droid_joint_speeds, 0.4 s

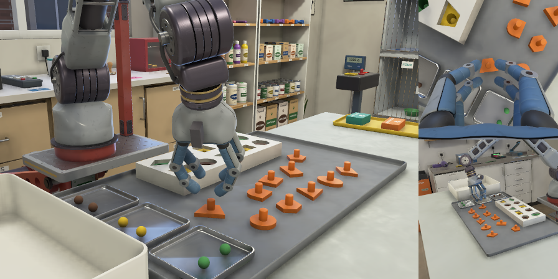R joints 17 37 88 15 71 -53, 849 -109 73, -17 31 -94, 87 49 0, 22, tips 18 -19 147, 18 19 146, -18 19 147, -18 -20 146. Torso joints 356. Base. Camera 1270 -583 318, -64 72 -27, 74 67 1

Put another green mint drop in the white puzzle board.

[0.09, 0.49, -0.89, -0.05, 0.41, 0.02, 0.82, 0.000, 0.000, 0.000, 0.000, 0.000, 0.000, 0.000, 0.000, 0.000, 0.000, 0.000, 0.000, 0.000, 0.000, 0.000, 0.000]
